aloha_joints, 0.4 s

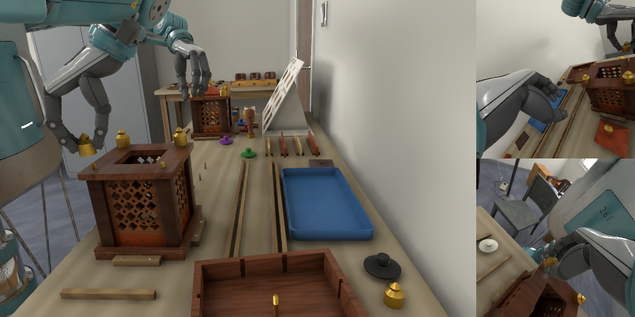R joints 85 18 -85 97 117 -104 -103, 322 -66 1030, 0 0 -100, -99 -14 0, 16, tips 16 31 124, 25 63 125, 6 62 125. L joints 103 79 -110 123 105 -27 -6, 423 215 1057, 2 -36 -93, -74 62 -26, 29, tips 15 -25 125, 24 -69 125, 6 -69 125. Torso joints 361. Base. Camera 590 -494 1153, -9 94 -34, 100 8 -5
[1.796, 1.375, -1.915, 2.145, 1.827, -0.471, -0.105, 0.30, 0.015, -0.025, 0.125, 0.024, -0.069, 0.125, 0.006, -0.069, 0.125, 1.490, 0.309, -1.482, 1.702, 2.046, -1.814, -1.801, 0.17, 0.016, 0.031, 0.124, 0.025, 0.063, 0.125, 0.006, 0.062, 0.125, 0.361, 0.000, 0.000, 0.000]

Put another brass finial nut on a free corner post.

[1.796, 1.377, -1.915, 2.146, 1.829, -0.470, -0.107, 0.30, 0.015, -0.025, 0.125, 0.024, -0.069, 0.125, 0.006, -0.068, 0.125, 1.548, 0.234, -1.603, 1.667, 2.070, -1.759, -1.913, 0.02, 0.017, 0.048, 0.119, 0.023, 0.053, 0.122, 0.005, 0.053, 0.121, 0.361, 0.000, 0.000, 0.000]
